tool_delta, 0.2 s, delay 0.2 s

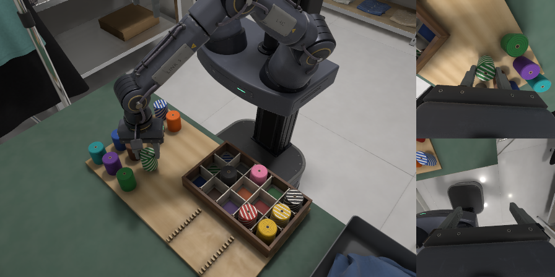R -214 520 1030, 0 100 0, -66 0 75, 110. L -178 702 548, 0 100 0, -100 0 -2, 44. Base. Camera 780, -1 76 65, 100 1 0

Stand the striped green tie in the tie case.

R500500500500500500500 L501487434500500500495 B500500500
